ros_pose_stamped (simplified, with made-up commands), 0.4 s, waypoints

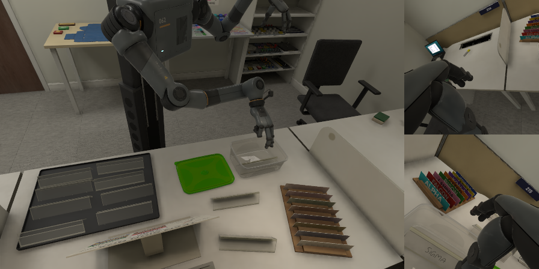R 597 31 177, 11 -7 -99, 77 -62 13, 96, tips 17 -13 122, 29 106 123, 6 107 125, -13 40 67. L 392 453 500, 0 0 -100, -100 0 0, 96, tips 17 13 122, 29 -106 123, 6 -107 125, -18 -107 121. Base. Camera 738 -714 814, -38 63 -68, 82 57 7
right_pose: {position: {x: 0.5970, y: 0.0313, z: 0.1770}, orientation: {x: 0.899, y: 0.433, z: 0.035, w: 0.057}}
right_gripper: {position: 0.0960}
right_thumb: {thumb_x: 0.0169, thumb_y: -0.0129, thumb_z: 0.1219}
right_index: {index_x: 0.0291, index_y: 0.1060, index_z: 0.1235}
right_middle: {middle_x: 0.0056, middle_y: 0.1071, middle_z: 0.1246}
right_ring: {ring_x: -0.0131, ring_y: 0.0403, ring_z: 0.0667}
left_pose: {position: {x: 0.3918, y: 0.4533, z: 0.4997}, orientation: {x: 0.707, y: -0.707, z: 0.000, w: 0.000}}
left_gripper: {position: 0.0960}
left_thumb: {thumb_x: 0.0169, thumb_y: 0.0126, thumb_z: 0.1220}
left_index: {index_x: 0.0291, index_y: -0.1060, index_z: 0.1235}
left_middle: {middle_x: 0.0056, middle_y: -0.1069, middle_z: 0.1246}
left_ring: {ring_x: -0.0180, ring_y: -0.1070, ring_z: 0.1210}
base: {forward: 0.0000, left: 0.0000, turn_left: 0.000}

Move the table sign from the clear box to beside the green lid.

right_pose: {position: {x: 0.5969, y: 0.0323, z: 0.1577}, orientation: {x: 0.897, y: 0.437, z: 0.036, w: 0.057}}
right_gripper: {position: 0.0789}
right_thumb: {thumb_x: 0.0170, thumb_y: -0.0009, thumb_z: 0.1239}
right_index: {index_x: 0.0279, index_y: 0.0916, index_z: 0.1249}
right_middle: {middle_x: 0.0056, middle_y: 0.0934, middle_z: 0.1246}
right_ring: {ring_x: -0.0130, ring_y: 0.0404, ring_z: 0.0670}
left_pose: {position: {x: 0.4464, y: 0.4070, z: 0.4997}, orientation: {x: 0.665, y: -0.747, z: -0.001, w: 0.000}}
left_gripper: {position: 0.0771}
left_thumb: {thumb_x: 0.0169, thumb_y: -0.0016, thumb_z: 0.1238}
left_index: {index_x: 0.0279, index_y: -0.0911, index_z: 0.1249}
left_middle: {middle_x: 0.0056, middle_y: -0.0933, middle_z: 0.1246}
left_ring: {ring_x: -0.0168, ring_y: -0.0931, ring_z: 0.1211}
